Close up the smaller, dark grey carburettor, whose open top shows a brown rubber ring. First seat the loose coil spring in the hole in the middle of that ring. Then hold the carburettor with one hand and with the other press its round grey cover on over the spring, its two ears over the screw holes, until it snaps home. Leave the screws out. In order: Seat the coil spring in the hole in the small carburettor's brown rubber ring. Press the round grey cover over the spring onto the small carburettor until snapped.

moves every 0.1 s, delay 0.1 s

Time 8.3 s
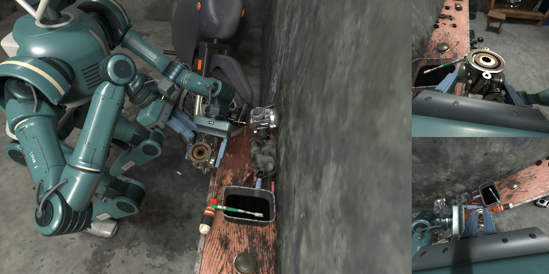C546 R490616371567574494471519406013e428624322 L496655379472557423407505537083e471647480

R504517506e496494497 L492497494495498506500
R507519502e490497493 L496498497497499503500
R507516499e490497494
R504510500e493497496
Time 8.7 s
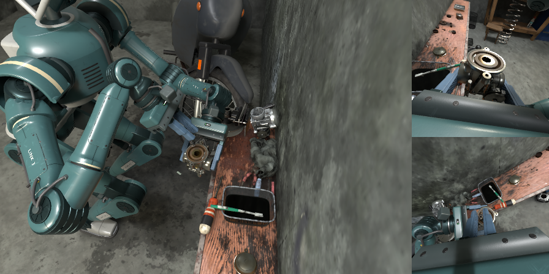C546 R492622373566574492466521408013e428621321 L493655376471550418406501534083e468651480

R502505500e497498499
Re498499498
hold
hold
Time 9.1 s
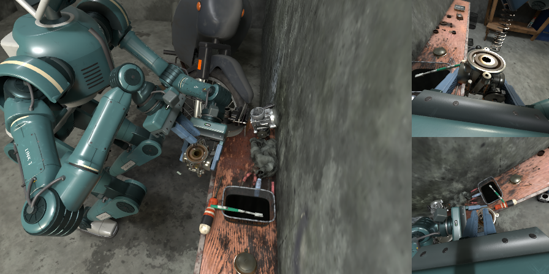C546 R493624373567574493466521408013e426620319 L493655376471550419406501534083e468651480

L500498500
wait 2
R501501499
R501503498
R502505497500500501500
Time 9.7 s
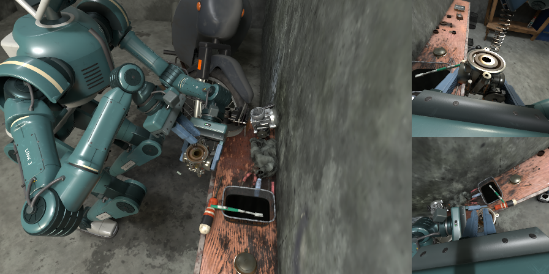C546 R493624373567574493466521408013e426620319 L493654376471550419406501534083e468651480

R503507498
R502508499
R501508500
R501507501
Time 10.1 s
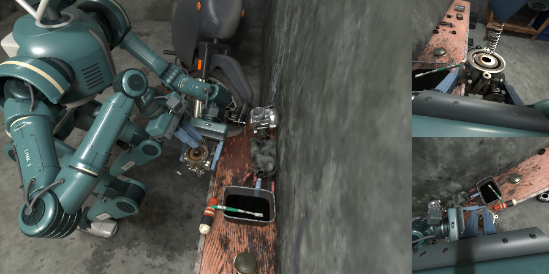C546 R494627372566575493466521408013e424621319 L493654376471550419406501534083e468651480

R501507501
R500506501
R500504501
hold
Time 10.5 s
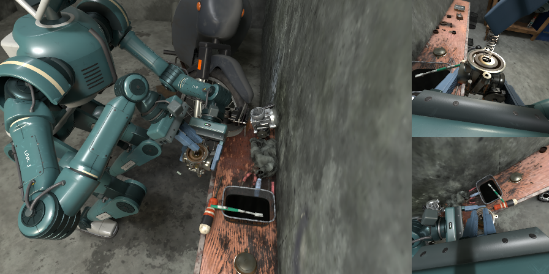C546 R494630373566575493466521408013e424622319 L493654376471550419406501534083e468651480

hold
hold
R500504501
R500509502
R500515503
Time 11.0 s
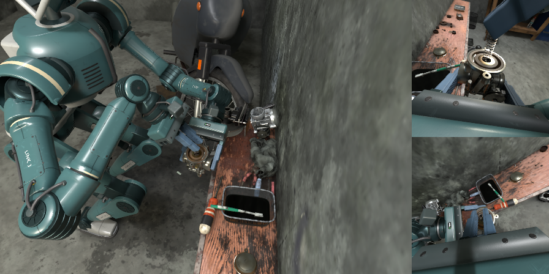C546 R494632373566575493466521408013e424623319 L493654376471550419406501534083e468651480

R501517504
R501516503
R501513503
R500508502
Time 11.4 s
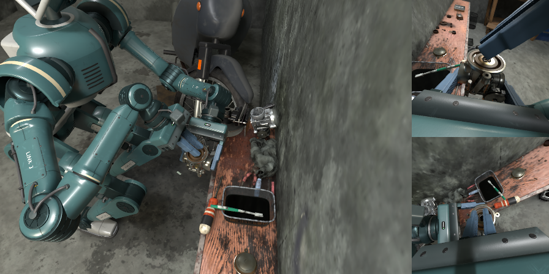C546 R495638374566575493466521408013e422626319 L493655376471550419406501534083e468651480

R500506501
hold
hold
hold
R500502500500500501510
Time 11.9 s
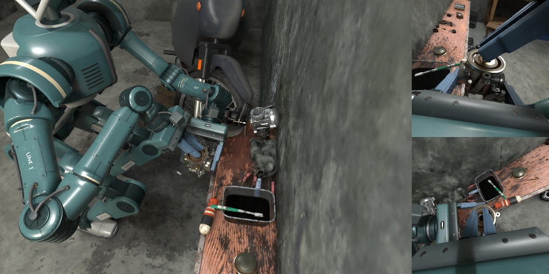C546 R495639375567574493466521408013e422627319 L493655377471551419406501534083e468651480

R500500500500500501511
R500500500
hold
hold
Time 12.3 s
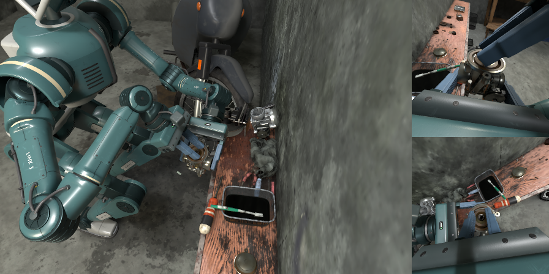C546 R495639374566575493466521408024e422626319 L493654376471550418406501534083e468651480

hold
R500497499
R500493498
R501488492
R504485486499499500507
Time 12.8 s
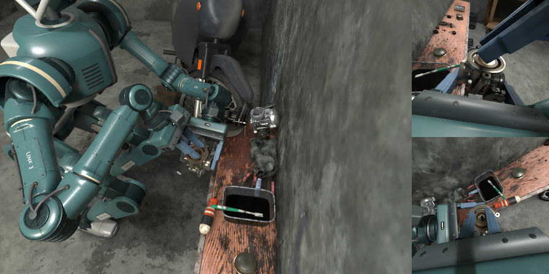C546 R495637374566575493466521408024e422626319 L493654376471550419406501534083e468651480

R509485475498498501500
R514488465497497501508
R519492456496497501500
R521494451496496501507
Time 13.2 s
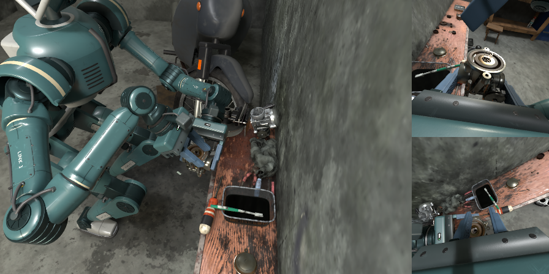C546 R499632362565575492469517407038e418622316 L493654376471550419406501534083e468651480

R522496450496496501500
R522498450495496501509
R520506455495496501500
R517515462496496501510
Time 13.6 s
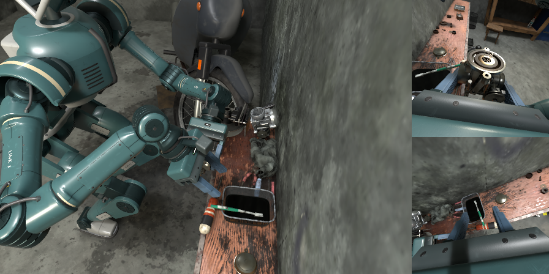C546 R508631341564576491474511404054e413619314 L493655376471550419406501534083e468651480

R514529471496497501500
R512540477497498500512
R510547482497498500500
R508551484497498500512
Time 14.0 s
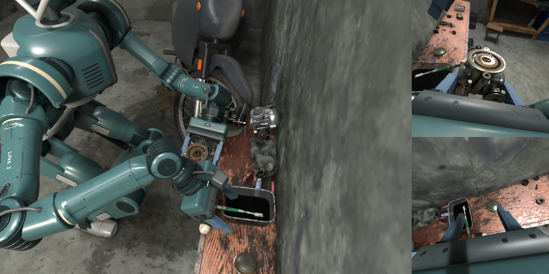C546 R514644329563577491478506403075e410621314 L493655376471550419406501534083e468651480

R508553486497497501500
R508552486498498501511
R507547487498498500500
R506540489498498500500e502509504
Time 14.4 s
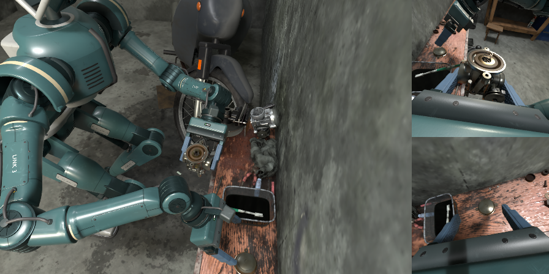C546 R518666323563577490482502402095e409627315 L493655376471550419406501534083e468651480

R504528492
R503517495499500500500
R501508497499500500500
R501503499
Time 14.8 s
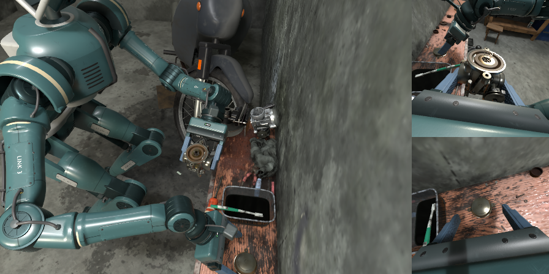C546 R519676320563577489483500401095e410630316 L493655376471550419406501534083e468651480

hold
hold
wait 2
R502502500
R505505500
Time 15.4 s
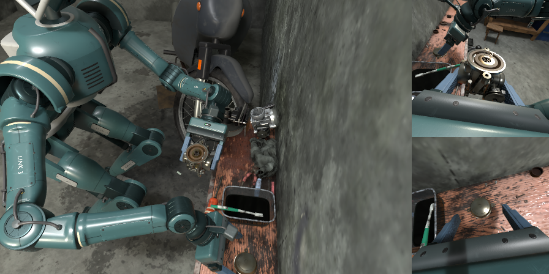C546 R520677320563577489483500401095e411630317 L493655376471550419406501534083e468651480

R510510499500500499500
R513513498
R514514498
R512513499499500500497
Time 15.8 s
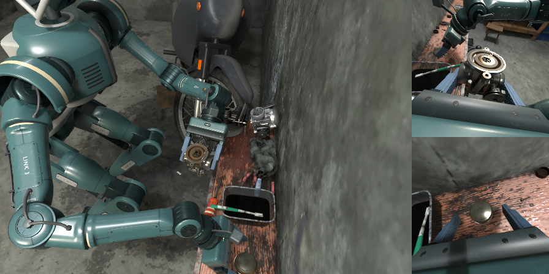C546 R524681319563577489483500401095e414633319 L493655376471550419406501534083e468651480

R509511499
R505508499
R502505499
R501503500
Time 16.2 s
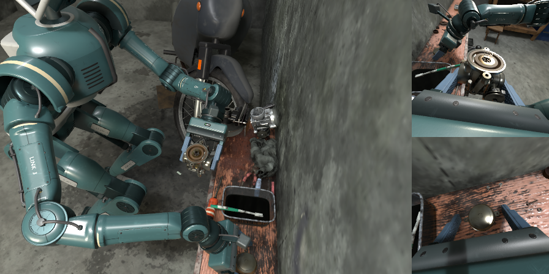C546 R527685319563577489483499401092e418635321 L493654376471550419406501534083e468651480

hold
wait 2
R501501500500500500496
hold
R500501500500500500496
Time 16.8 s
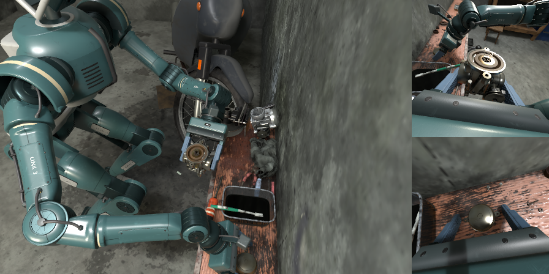C546 R527686319563577489484500401089e418636321 L493654376471550419406501534083e468651480

hold
R500501500500500500496
hold
R500501500500500500496
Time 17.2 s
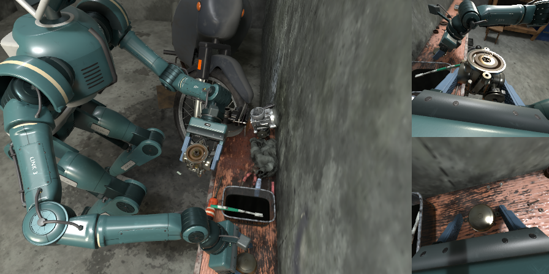C546 R527686319563577489484500401082e418636321 L493654376471550419406501534083e468651480

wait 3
R500498500
R499493500
R495482501
R491470502501501500500
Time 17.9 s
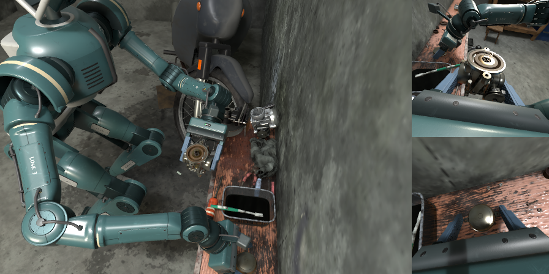C546 R527684319563577489484500401081e418635321 L493655376471550419406501534083e468651480

R487460504
R485454507502501500500
R484450511502502499500
R485449514502502499500
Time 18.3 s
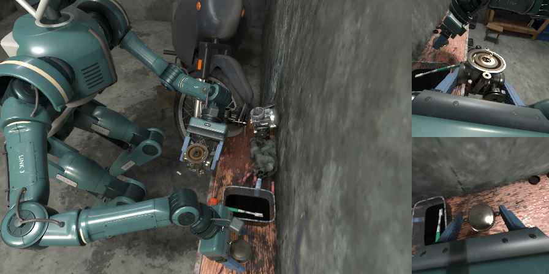C546 R521667321563577490482502402081e413629317 L493654376471550419406501534083e468651480

R486448517503502500500
R487450519503502500500
R485452522503503499500
R483456526504503499500
